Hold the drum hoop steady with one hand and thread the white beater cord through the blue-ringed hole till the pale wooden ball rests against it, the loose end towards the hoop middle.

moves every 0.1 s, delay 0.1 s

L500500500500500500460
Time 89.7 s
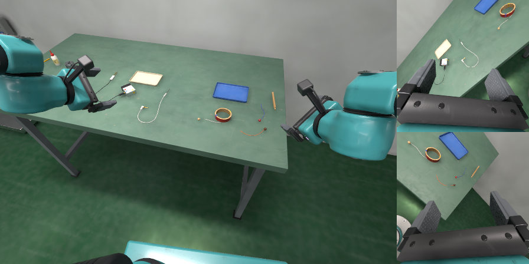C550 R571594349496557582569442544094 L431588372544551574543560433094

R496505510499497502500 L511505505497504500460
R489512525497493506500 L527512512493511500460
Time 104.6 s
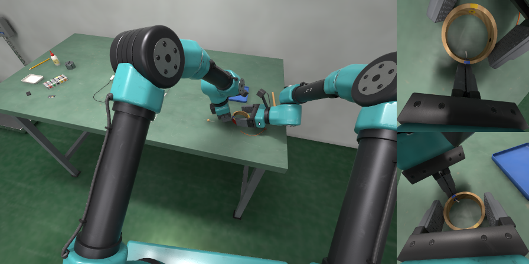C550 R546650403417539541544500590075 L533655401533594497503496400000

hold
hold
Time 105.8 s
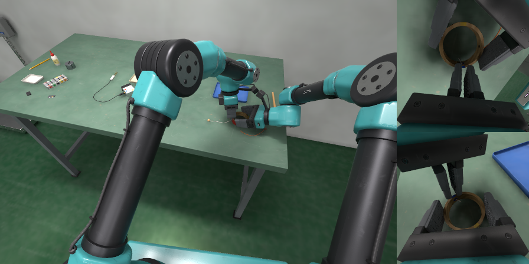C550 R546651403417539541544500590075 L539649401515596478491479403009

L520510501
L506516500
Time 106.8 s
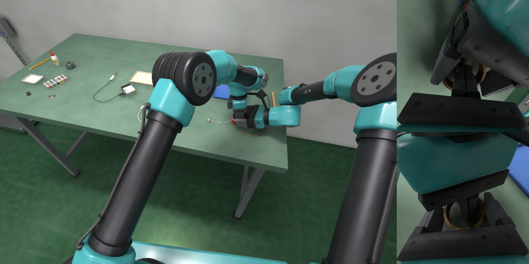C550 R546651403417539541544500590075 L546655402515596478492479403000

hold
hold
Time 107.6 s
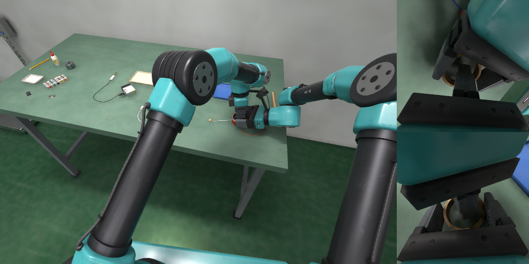C550 R546651403417539541544500590075 L548651402516596478491479403000

R500503500 L500475499497495487500
R500503500 L500475499497494487500
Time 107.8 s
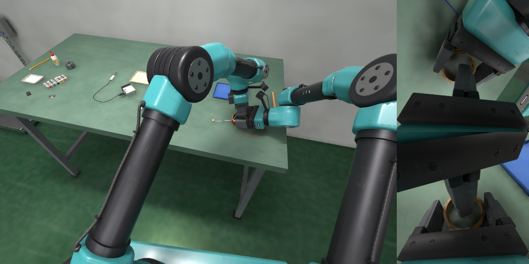C550 R546652403417539541544500590075 L548646401524594477493478403000

L501474499497494486500
L501475499497495487500
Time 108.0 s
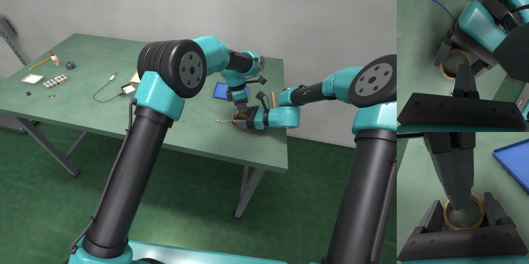C550 R546653403417539541544500590074 L548641401534591476495476403000

L501481500498497492500
L501488500
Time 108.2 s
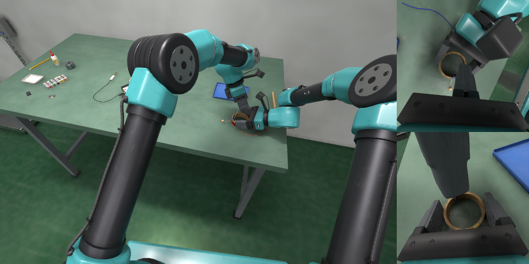C550 R546653403417539541544500590074 L548635401544587476496475403000

L501494500
hold
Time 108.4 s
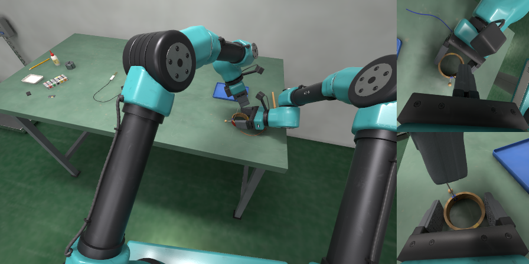C550 R546653403417539541544500590074 L549633401546585476497474403000

hold
hold
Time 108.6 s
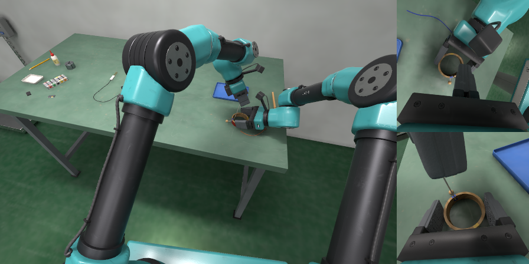C550 R546653403417539541544500590074 L549632401546585476496474403000

hold
L500499500
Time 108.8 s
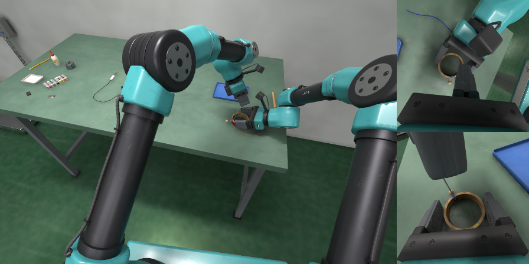C550 R546653403417539541544500590074 L549632401546585476496474403000

L501494500
L502489500
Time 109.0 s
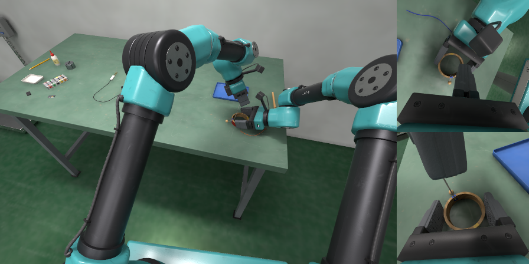C550 R546653403417539541544500590074 L549632401546585475496474403000

L502489500
L501491500
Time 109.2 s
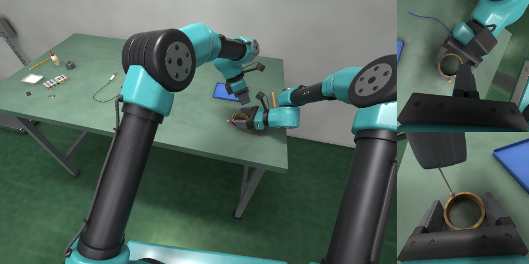C550 R546653403417539541544500590074 L549630401546585476497474403000

hold
hold
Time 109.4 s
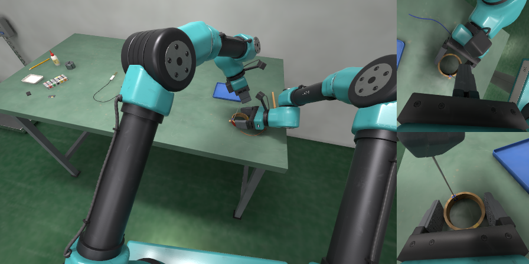C550 R546653403417539541544500590074 L549628401546585475497474403000

hold
R500500500500500500516 L497507504501499499500
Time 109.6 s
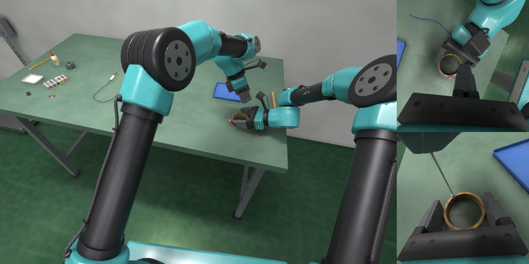C550 R546653403417539541544500590074 L549627401546585475496474403000

L494515508503498499500
L496518511504498499500
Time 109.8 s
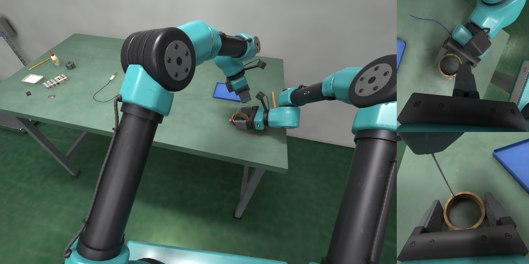C550 R546653403417539541544500590080 L549628402547585476497475403000

R502498498 L501515511504498498500
R515493492 L506515511503498498500
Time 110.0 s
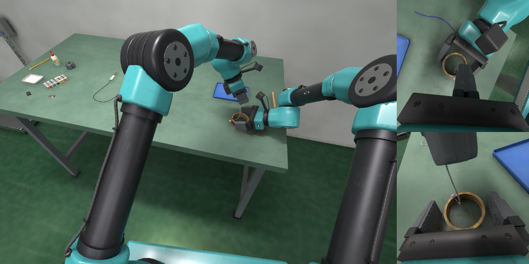C550 R546653403417539541544500590090 L548632404548586480498478403000

R529488486 L510516510504497498500
R533488485 L515518506504497499500
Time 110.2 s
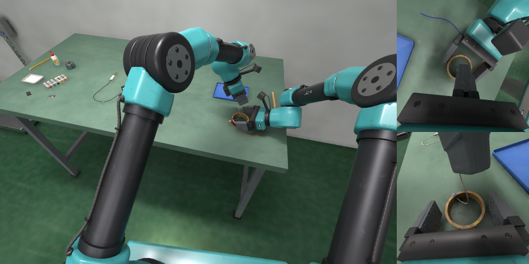C550 R549651402417539541544500590090 L549636407549585482499480402000

R530490486 L518519501504498499500
R527493487 L517518494504498498500
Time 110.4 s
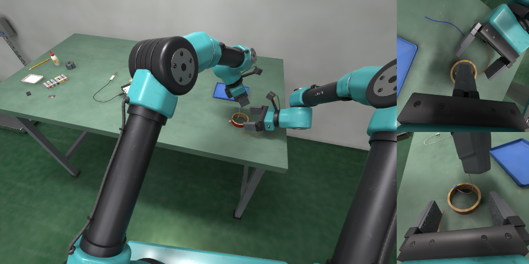C550 R556648398417539541544500590090 L552640408550585486501483401000

R526492488 L512516488504498498500
R528490488 L505514485504498499500
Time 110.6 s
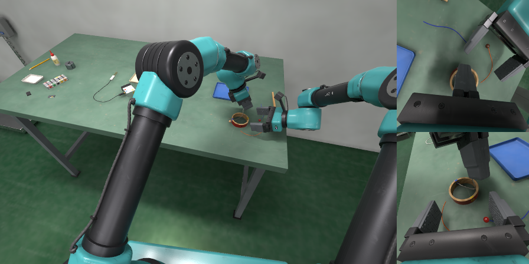C550 R562647395417539541544500590090 L556643407552585489502486401000

R527489487 L499511486504497499500
R527488487 L494509490503497498500
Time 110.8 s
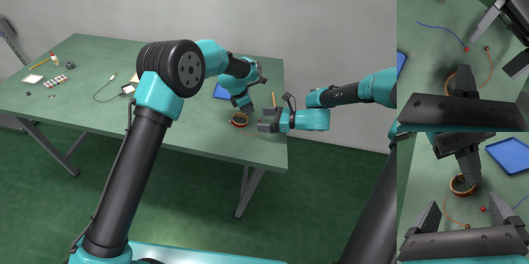C550 R568645393417539541544500590090 L557647404553585492504489401000

R524489489 L491507495503498498500
R515493493 L493504498
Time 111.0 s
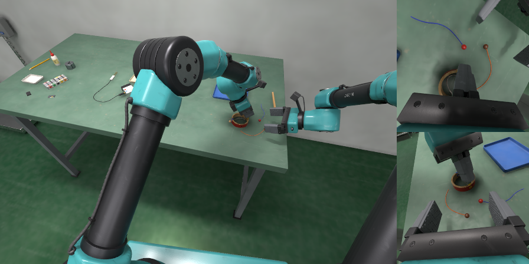C550 R574642390417539541544500590090 L556649401554584496506491401000

L497501499501500500500
hold
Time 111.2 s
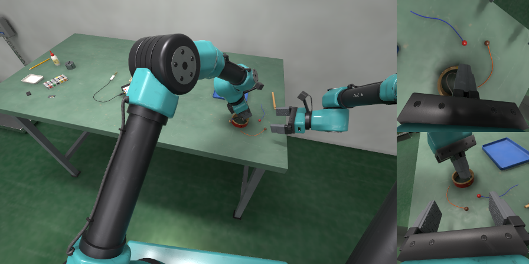C550 R578640388417539541544500590090 L554650401555584498507493400000

L500500500
hold
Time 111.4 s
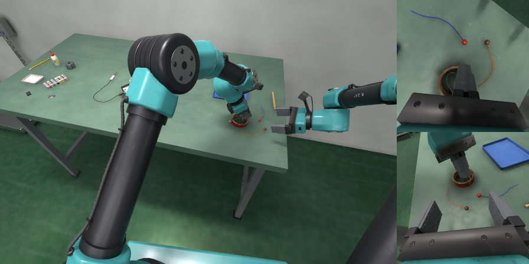C550 R578640388417539541544500590090 L554650401555584498507493400000

hold
L500500500500500500526
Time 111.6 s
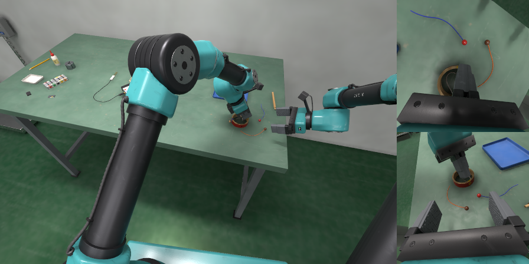C550 R578640388417539541544500590090 L554650401555584498507493400000

hold
hold
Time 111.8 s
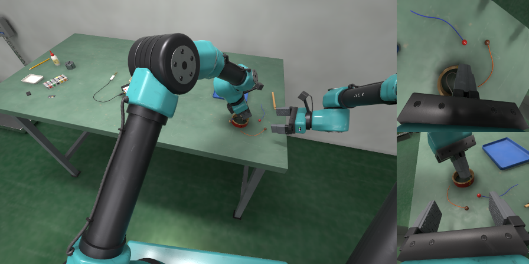C550 R578640388417539541544500590090 L554650401555584498507493400000

hold
hold
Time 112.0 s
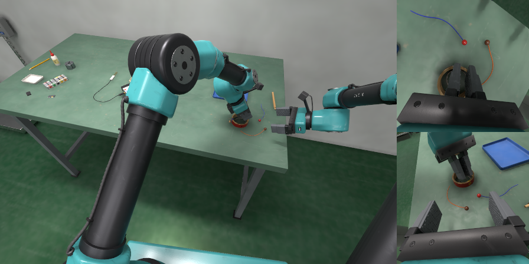C550 R578640388417539541544500590090 L554650401555584498507493400018

hold
L500500500500500500509
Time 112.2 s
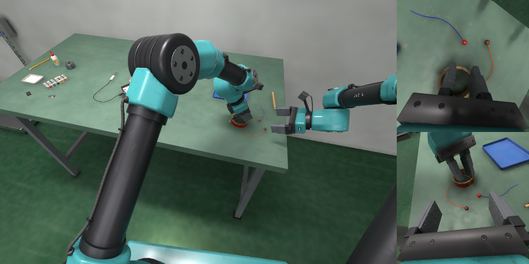C550 R578640388417539541544500590090 L554650401555584498507493400026

L500495500
L500487500500500500512
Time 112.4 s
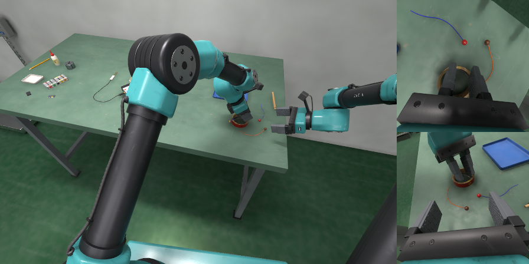C550 R578640388417539541544500590090 L554650401555584498507493400029

L495477500
L487470499
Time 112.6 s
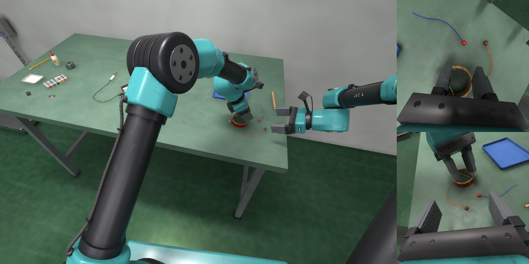C550 R578640388417539541544500590090 L554647401555584498507493400041

L477470498
L470474498
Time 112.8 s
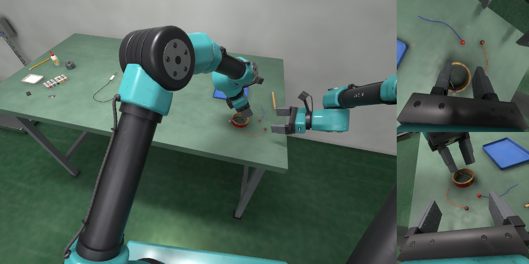C550 R578640388417539541544500590090 L552641401555584498507493400041

L465479497
L464482497
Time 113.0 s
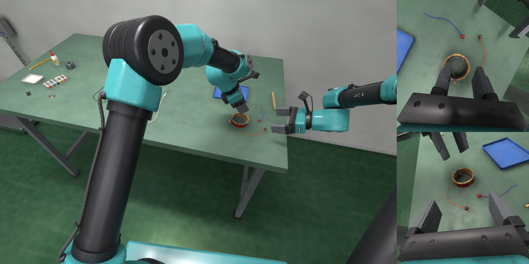C550 R578640388417539541544500590090 L545635400555584498507493400041

L474488498
L488496499
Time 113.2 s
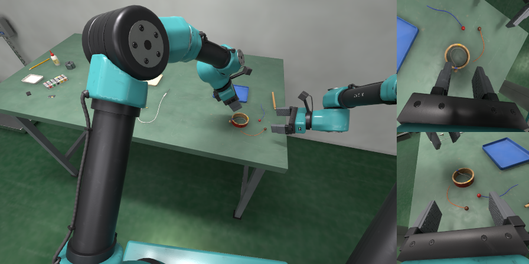C550 R578640388417539541544500590090 L537631400555584498507493400041

L499500500
hold
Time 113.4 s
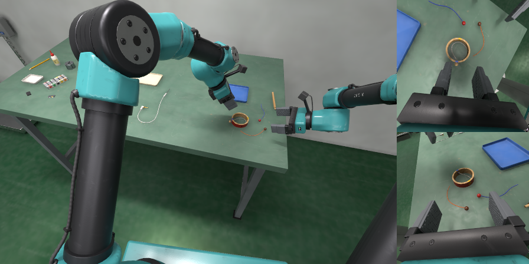C550 R578640388417539541544500590090 L534630399555584498507493400041

hold
hold
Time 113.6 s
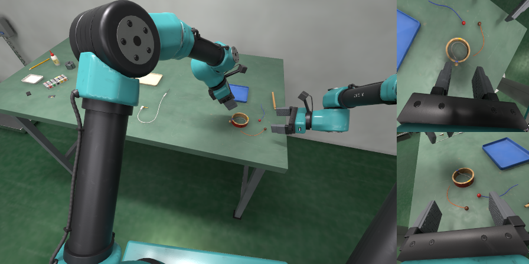C550 R578640388417539541544500590090 L534630399555584498507493400041

L500500500
hold
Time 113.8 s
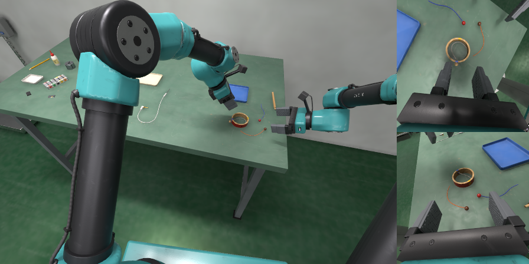C550 R578640388417539541544500590090 L535630399555584498507493400041

hold
hold
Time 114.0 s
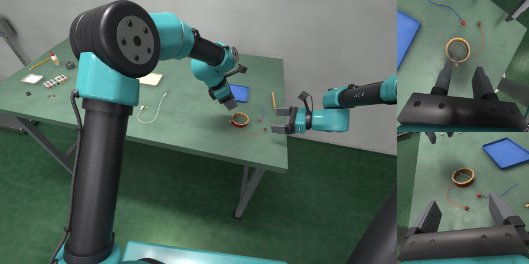C550 R578640388417539541544500590090 L534630399555584498507493400041

hold
hold
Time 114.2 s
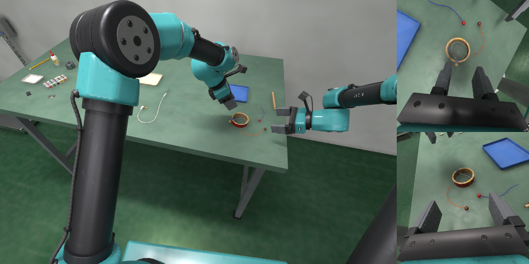C550 R578640388417539541544500590090 L534630399555584498507493400041

hold
hold
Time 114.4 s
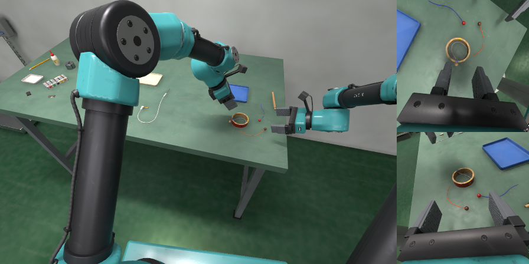C550 R578640388417539541544500590090 L534630399555584498507493400041

hold
hold
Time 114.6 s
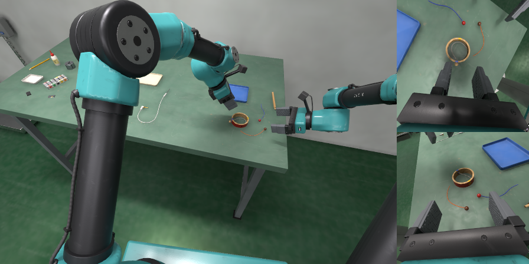C550 R578640388417539541544500590090 L534630399555584498507493400041

hold
hold
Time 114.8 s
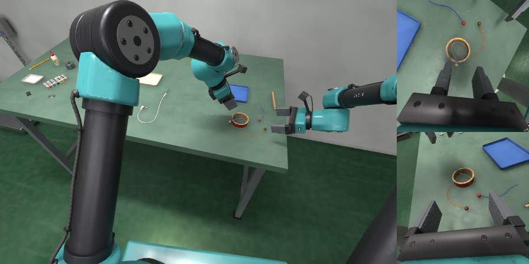C550 R578640388417539541544500590090 L534630399555584498507493400041

hold
hold
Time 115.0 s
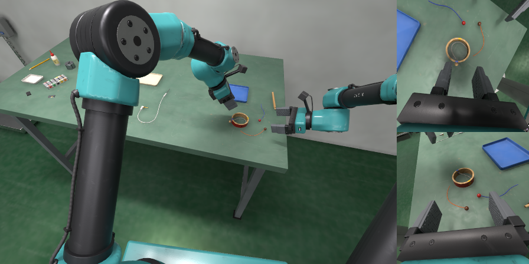C550 R578640388417539541544500590090 L534630399555584498507493400041

done
